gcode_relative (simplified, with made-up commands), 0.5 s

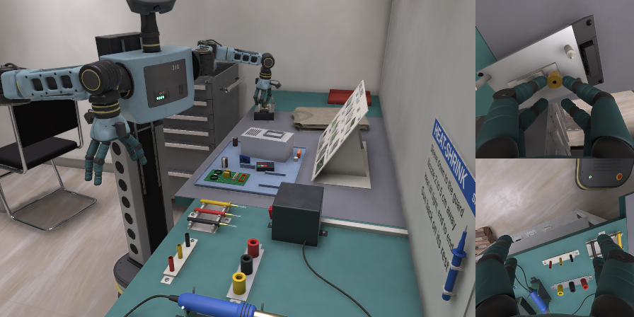R 379 -424 220, 0 0 -100, 0 100 0, 112, tips 19 -66 131, 19 66 131, -19 66 131, -19 -66 131. L 79 666 71, -14 -1 -99, 11 -99 0, 19, tips 19 17 131, 19 -18 131, -19 -17 131, -19 17 131. Base. Camera 1098 -873 602, -55 72 -42, 80 60 -2

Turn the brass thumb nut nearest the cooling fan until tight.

T2 G91 G1 X0.0 Y11.1 Z-0.1 A0.0 B0.0 C-33.3 S0.0
T2 M100 (thumb) 0.0 -17.7 -8.5
T2 M100 (index) 0.0 28.1 -14.6
T2 M100 (middle) 0.0 26.1 -13.4
T2 M100 (ring) 0.0 -26.1 -12.9
